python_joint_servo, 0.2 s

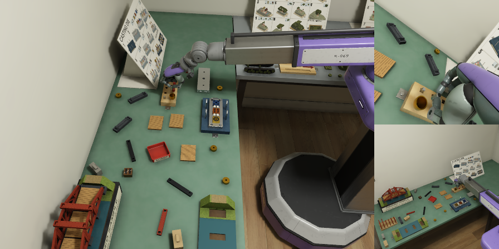R joints 7 80 225 -4 -43 6, 853 -85 80, 0 0 -100, 98 -19 0, 0, tips 17 38 103, 19 60 104, 7 34 78, -9 30 71, -18 31 63. Torso joints 702. Base. Camera 746 916 975, 2 -66 -75, -100 -6 2
arm.servo_j([0.114, 1.399, 0.225, -0.066, -0.755, 0.107])
arm.gripper.move(0.000)
arm.move_thumb(0.017, 0.038, 0.103)
arm.move_index(0.019, 0.060, 0.104)
arm.move_middle(0.007, 0.034, 0.078)
arm.move_ring(-0.009, 0.030, 0.071)
arm.move_little(-0.018, 0.031, 0.063)
torso.move(0.702)
base.move(0.000, 0.000, 0.000)

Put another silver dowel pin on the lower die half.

arm.servo_j([0.045, 1.403, 0.176, -0.212, -0.784, 0.350])
arm.move_thumb(0.018, 0.040, 0.102)
arm.move_index(0.019, 0.059, 0.103)
arm.move_middle(0.007, 0.034, 0.079)
arm.move_ring(-0.009, 0.029, 0.069)
arm.move_little(-0.017, 0.031, 0.064)
